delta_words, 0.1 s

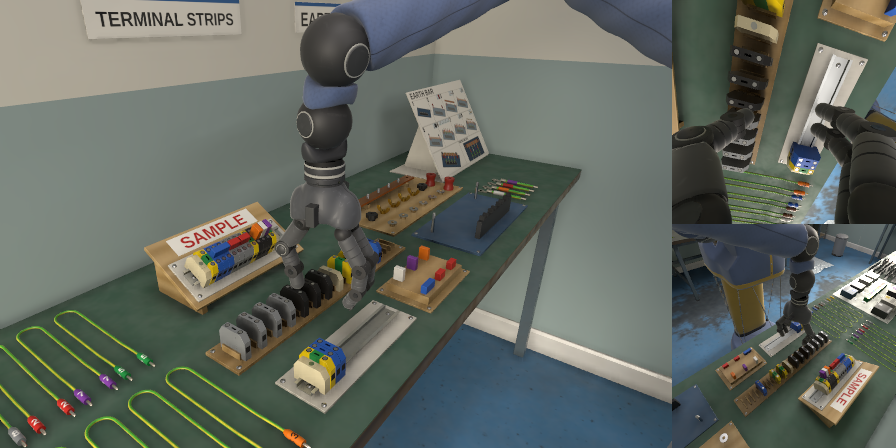R -14 395 633, 0 100 -1, 91 0 -42, 79, tips 0 -52 177, 15 51 178, -15 49 179. Camera 473, 0 41 91, 100 -1 0

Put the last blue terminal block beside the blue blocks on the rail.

R right 18 away 50 tipaway 0 open 1t500500500i500500500m500501500
